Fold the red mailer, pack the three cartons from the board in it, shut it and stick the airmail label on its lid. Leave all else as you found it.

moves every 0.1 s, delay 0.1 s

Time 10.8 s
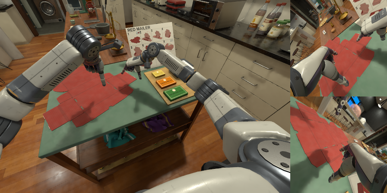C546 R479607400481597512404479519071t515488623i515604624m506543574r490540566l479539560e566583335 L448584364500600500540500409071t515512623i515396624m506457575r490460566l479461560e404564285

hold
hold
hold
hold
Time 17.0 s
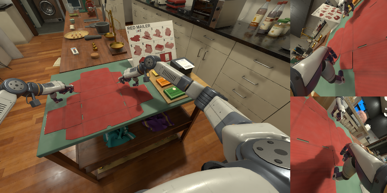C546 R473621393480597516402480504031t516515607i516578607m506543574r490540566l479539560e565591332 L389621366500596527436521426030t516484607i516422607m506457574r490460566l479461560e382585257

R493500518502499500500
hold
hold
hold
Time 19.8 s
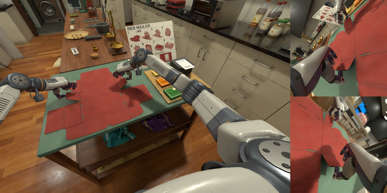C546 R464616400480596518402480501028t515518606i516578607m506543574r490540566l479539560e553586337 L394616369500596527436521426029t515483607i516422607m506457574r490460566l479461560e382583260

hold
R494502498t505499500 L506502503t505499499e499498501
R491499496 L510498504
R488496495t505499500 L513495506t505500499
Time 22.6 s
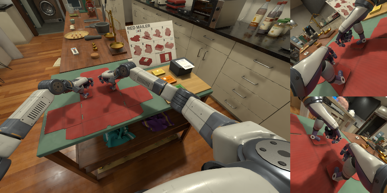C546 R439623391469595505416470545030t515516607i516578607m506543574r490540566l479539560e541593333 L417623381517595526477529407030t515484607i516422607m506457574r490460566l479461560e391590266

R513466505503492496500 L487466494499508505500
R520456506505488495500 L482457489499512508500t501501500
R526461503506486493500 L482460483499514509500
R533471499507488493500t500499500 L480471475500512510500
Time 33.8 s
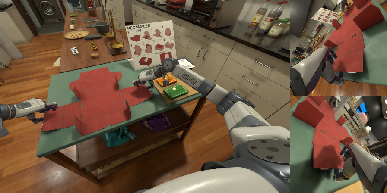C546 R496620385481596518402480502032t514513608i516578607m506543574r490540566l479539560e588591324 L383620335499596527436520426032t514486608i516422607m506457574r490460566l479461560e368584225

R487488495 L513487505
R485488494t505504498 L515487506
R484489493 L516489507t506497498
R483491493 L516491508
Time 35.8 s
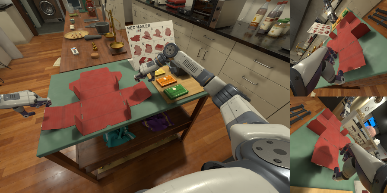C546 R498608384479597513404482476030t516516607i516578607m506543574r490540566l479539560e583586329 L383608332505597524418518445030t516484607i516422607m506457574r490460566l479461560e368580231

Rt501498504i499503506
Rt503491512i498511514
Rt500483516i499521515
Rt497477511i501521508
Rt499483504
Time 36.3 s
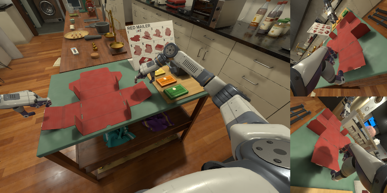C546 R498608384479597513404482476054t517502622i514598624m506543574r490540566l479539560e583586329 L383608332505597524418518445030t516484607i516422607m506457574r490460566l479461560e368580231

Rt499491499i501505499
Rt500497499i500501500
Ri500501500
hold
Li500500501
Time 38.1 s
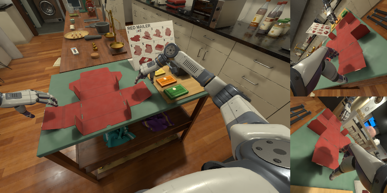C546 R499609384479597513405482475056t515497624i515592626m506543574r490540566l479539560e584586329 L386607333505598521417516446081t515500624i521405625m504404625r488404622l472418609e369579234

R510505502499497503500i500489500 L549485514491507503500t500487500i500513500m500512500r500511500l500502500
R508506502499497502500t500502498i500489500 L551484515490508502500t500488500i500512500m500512500r500511500l500501500
R506507501500497502500t500508499i500494500 L551487515491507502500t500490500i500511500m500512500r500512500e517488542
R504507500500497502500t500511500i500495500 L551492517492506502500t500497500i500505500m500505500r500505500e519489538
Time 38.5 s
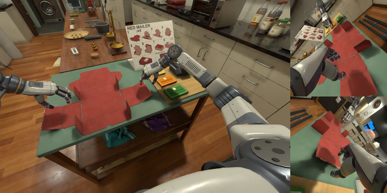C546 R503611384474596510407478471041t515505625i515578626m506543574r490540566l479539560e585587328 L405601338502600508411506454050t515485624i521421625m504418625r488418622l472425609e373576248

R502507499t500511500 L549498517495504502500t500497500i500504500m500505500r500505500
R498507498499499501500t500501500i500497499 L545504517497502501500t500495499i500503500m500502500
R495507497t500512499i501485497m500500498r500501498l500500498 L539511516t500499500i500501500m500502500
R494507497500500500500t500504500i500499500m500501500r500501500l501500500 L531519514t499500500m500501500
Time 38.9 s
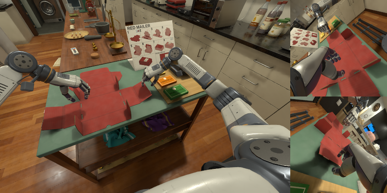C546 R503614384472596509408476469028t515516624i516573625m506543574r490540566l479539560e584588327 L426600345500600500409499459037t515479624i521428625m504426625r488426622l472425609e382574263

R494506497t499504500m500500501 L522526510t500501500
R493506497i499507501m500500501r500500501l500500501 L513531506
R493505497 L506532503
R494505497 L503530501
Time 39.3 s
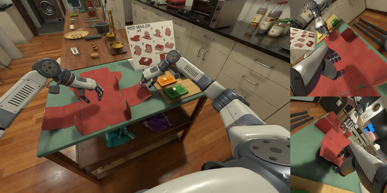C546 R501617383472596509408476469022t515521624i516572625m506544575r490541566l479539560e584590326 L436610350500600499409499459036t515479624i521427625m504427625r488426622l472425609e388579268

R495505497 L502524500
R495504498 L501517500
R496503498 L500513500e499502498
L500512500e499502498
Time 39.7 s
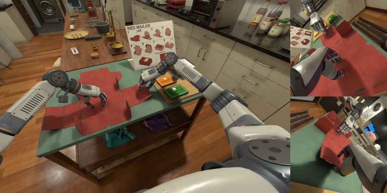C546 R498619382472596509408476469022t515521624i515573625m506543574r490541566l479539560e583591326 L437621350500600499409500459036t515479624i521427625m504427625r488426622l472425609e389584267

Re502497501 L499510500
L499510500500500500500
hold
hold
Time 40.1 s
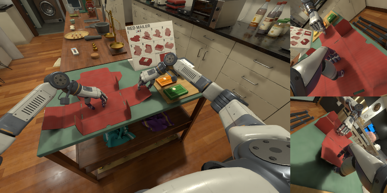C546 R498619382472596509408476468022t514521624i515573625m506543574r490541566l479539560e583591327 L437623351500600501409500459036t515479624i521428625m504428625r488426622l472425609e389584267

Lt500499501i501499501
hold
R499502503
hold
Li500498500
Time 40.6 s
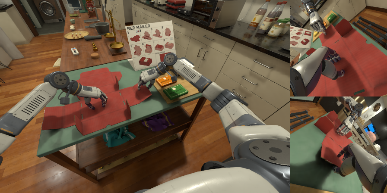C546 R498619382472596509408476469022t514521624i515573625m506543574r490541566l479539560e583591327 L437622351500600501409500459036t516479625i521428626m504428625r488426622l472425609e389584267

Lt499499500
hold
Rt501505500i500497500
R498498501500500499500t501506500i500495500
R496495500
R494492499501500497500t500499500i500495500 Lt499499500
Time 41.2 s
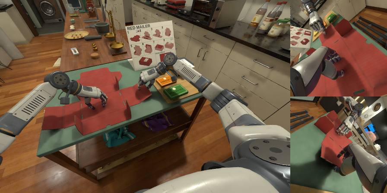C546 R498619382472596509408476469018t515524624i515570625m506543574r490541566l479539560e582590327 L437623351500600500409500459036t515479625i521428625m504428625r488426622l472425609e389584267

R493490498501500496500i500495500
R491489498502500494500i500495500
R489489497502500493500i500495500 Lt498499500i499498500
R487490496502500493500i500495500
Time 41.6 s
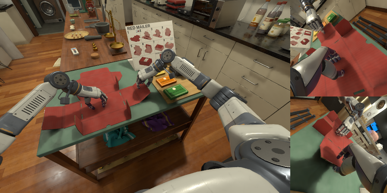C546 R495614381478597511407482468016t515523625i516564625m506543574r490541566l479539560e581588329 L437623351500600500409500459036t515479624i521428625m504427625r488426622l472425609e389584267

R485492495502500493500i500495500
R485495495502500493500i500495500
R486497495502500494500i500495500
R488499496502500495500i501494500 Li500498501
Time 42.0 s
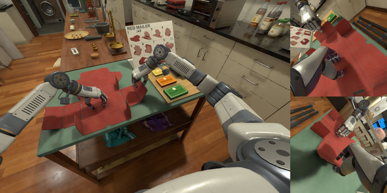C546 R490611379488598514406493468014t515522625i516558626m506543574r490541566l479539560e577585332 L437623351500600500409500459036t515479624i520428625m504428625r488426622l472425609e389584268

R490501498501500495500i501494500
R491500498t501508499i501495498r500500499 Li501498501
R492498499500500499500t501518496i502488494m500500497r500500497l500500498
R494494500t503527492i504481489l501500497
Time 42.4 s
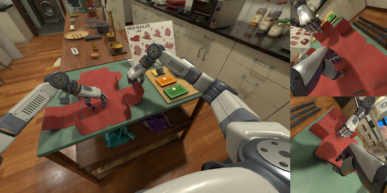C546 R486610377494599516405500468010t515522625i517551625m506543574r490541566l479539560e573584334 L437623351500600500409500459036t515479624i521428625m504427625r488426622l472425609e389584267

R496489500t503527491i504482488m500500497r500500497
R495485499t502522492m500500497r500500497l501501497 Li500497500
R493483498t502522492i503483490m500500497r500500497
R489481497t503523492i504482490m500500497r500500497l500500498
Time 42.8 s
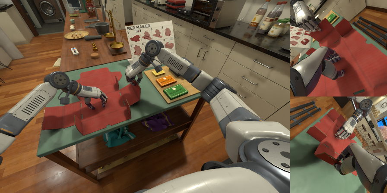C546 R484605376494598517405500468000t515532623i518544622m506544570r490541562l479539556e572582335 L437623351500600500409500459036t515479624i521428625m504427625r488426622l472425609e389584267

R486480496i504480490m500500497r500500497l500500498
R480481493i504479489m500500497l500500498
R475482491m500500497r500501497l500501498
R469486488
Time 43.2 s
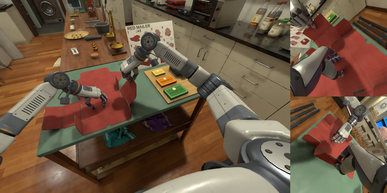C546 R479597374494598516405500468000t515532623i518544623m506544566r490540559l479540553e567579338 L437623351500600500409500459036t515479624i521428625m504427625r488426622l472425609e389584267

R466491487t503524491m500501498l500501499
R467496487r499501499l500501499e478495504
R471499489 Li501497501m501500500
R477502492t503523491i505478487m500501499r500501499
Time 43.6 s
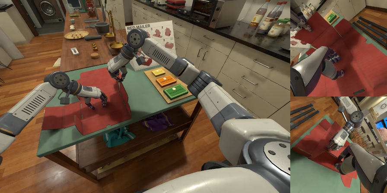C546 R465593368495599516405500468000t515532623i518544623m506544564r490542557l478541552e557577340 L437623351500600500409500459036t515479624i521427625m504427625r488426622l472425609e389584267

R483503495
R502500503
R523497512 Lm499500500
R540501519 Lt497500500
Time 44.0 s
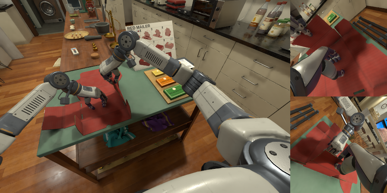C546 R460593365495598517405500468000t515532623i518544623m506545563r490542556l478542551e553577340 L438623351500600500409500459036t516479624i521427626m505427625r488426622l472425609e389584267

R547508523
R545517522499500503500
R538522519498500507500
R525518513498500505500 Li500497500
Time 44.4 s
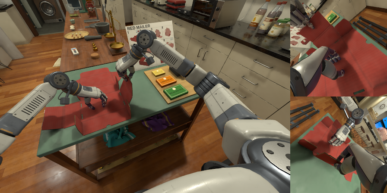C546 R477596373492598516405498468000t515532623i518544623m506545563r490542556l478542551e567579338 L437623351500600501409500459036t515479624i521428626m504427625r488426622l472425609e389584267

R511509506498500502500
hold
R499502501
Li500498501
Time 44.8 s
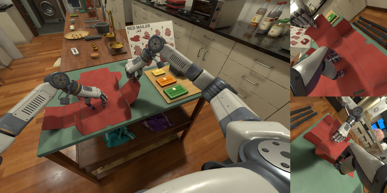C546 R484600376487598514406492468000t515532623i518544623m506545563r490542556l478542551e573582335 L438623351500600500409500459036t515479624i521427625m504427625r488426622l472425609e389584267

Rt502516495i503486492 L499504500
Rt501504499i501497498 L498488499
R499500501t500499500i500502500 L497470499
Rt500497500i499504501 L497458499t501500500i500501500
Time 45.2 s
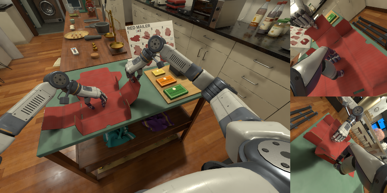C546 R484600376487598514406492468000t515531624i518544623m506545563r490542556l478542551e573582334 L437621350500600500409500459037t513479624i521426626m504427625r488426622l472425609e389583267

R502495500501500499500t500495500i498509501m500500501r500500501l500500501 L497461498t502500500i500502499
R507483503501500498500t500491500i497521501m500499505r500500503 L492469497
R509473504501500496500t500493500i498518501m500499504r500499503l501498505e501481506 L486477494
R506470502502500495500t500500501i499511501m500499506r500498506l500499503 L478484490
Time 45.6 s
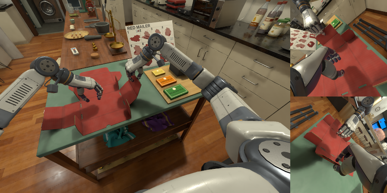C546 R485597376489598515406494468010t515525624i516555624m506545565r490542557l478542552e572580335 L435605349500600500409500459036t514479624i521427625m504427625r488426622l472425609e386577268

R499475497502500495500t500505500m500501504r500500504l501498504 L471489487
R487486490t500505500i500501501m500501504r500500504l501498503 L465491485e483493481
R475498484499499499500m500500502l501499503 L461495484501500500500
R467509479496498499500m500500502r500500502 L459501484503499498500
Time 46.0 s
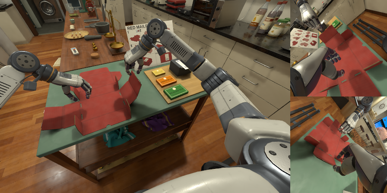C546 R485587375495598517405500468015t515526624i516566625m506545571r490541563l479539557e570573338 L424599344500600500409500459036t515479624i521427625m504427625r488426622l472425609e380574262

R464519478493496497500r500500502 L459509484505498497500
R463527479489494496500m500500502l500500501 L456514484507497496500
R461530480488494496500r500499501 L453517484508496496500
R459524480493497497500m500499501 L453517484509496495500
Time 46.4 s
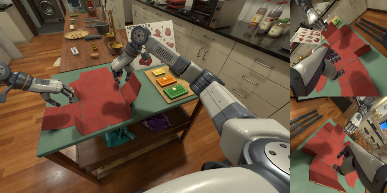C546 R470594366498600506407500462014t515527624i516567626m506545573r490541566l479539559e558576339 L406602337504600508410507457036t515479624i521427625m504427625r488426622l472425609e373576249

R459519480498499499500m500499501 L455517484508497495500e490506466
R464519483 L459515485507497496500
R472524487 L464514487507497497500
R484531493 L474514491506498497500
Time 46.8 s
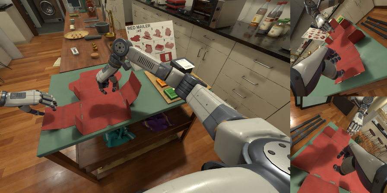C546 R453603357500600500409500460013t515527624i516567626m506543574r490540566l479539559e544580338 L387609331510597520413518454036t515479624i521427625m504427625r488426622l472425609e369580235

R492535497e498513495 L484514495504498498500
R496532499 L499514501
R498526500 L509515505
R499519499 L514515506500500500500
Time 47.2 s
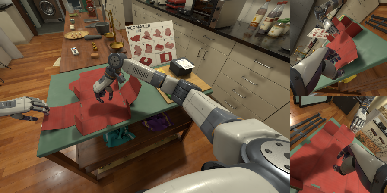C546 R448617355500600500408500460013t515527624i516567626m506543574r490540566l479539559e541585336 L380615329513596527415524453036t515479624i521427625m504427625r488426622l472425609e369583230

R500514500 L512511505
R501512500 L507505503
R501511500
R501511500i499501500
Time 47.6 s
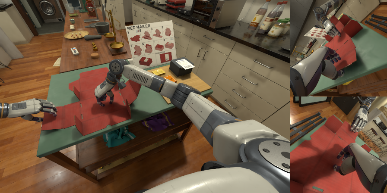C546 R448623355499600500408499460013t515526624i516566625m506543574r490540566l479539559e541589335 L384619331512596527415524453036t515479624i521427625m504427625r488426622l472425609e370585231

hold
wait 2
Rt501504500i501497500
Rt501508498i501493498m500500497r500500497l500501498 L498502502
Rt501512497i501489497l501500497 L498502503
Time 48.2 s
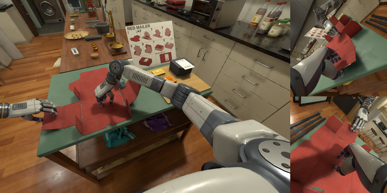C546 R447623355499600501409500460013t515526624i515566625m506543574r490540566l479539559e541589335 L384619331512596527415524453036t515479624i521427625m504427625r488426622l472425609e370586231

Rm500500497r500500497l501500497
Rt500498501i499507502m500500502r500500502l500500502
Rt500497502
Rt500496502l500500502 Lt500497500i500502500m500502500r500503500l500502500
